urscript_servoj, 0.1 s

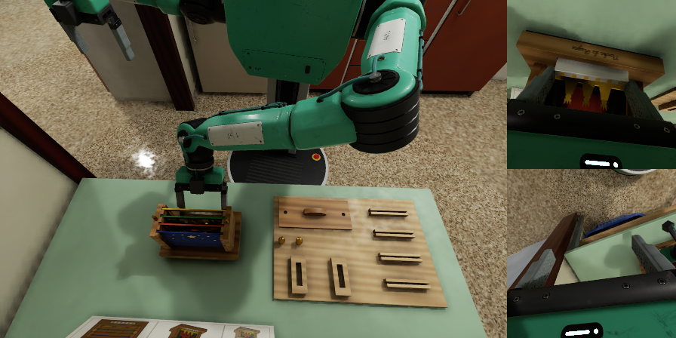R joints 143 83 -108 130 -62 111 -128, 345 -388 336, 0 0 -100, 0 100 0, 110. L joints 97 -6 -116 94 63 -77 121, 567 -119 57, 55 11 -83, -21 98 -2, 99. Torso joints 551. Base. Camera 768 82 656, -51 -15 -85, -25 97 -2
servoj([2.4894, 1.4407, -1.8850, 2.2765, -1.0776, 1.9400, -2.2311]) # right
rq_move(0) # right
servoj([1.7016, -0.0975, -2.0169, 1.6355, 1.0948, -1.3464, 2.1041]) # left
rq_move(26) # left
set_torso([0.551])
set_base([0.000, 0.000, 0.0000])

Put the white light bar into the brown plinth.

servoj([2.4906, 1.4393, -1.8839, 2.2749, -1.0755, 1.9415, -2.2307]) # right
servoj([1.6964, -0.0888, -2.0048, 1.6067, 1.1600, -1.3218, 2.0416]) # left
rq_move(49) # left
set_torso([0.550])
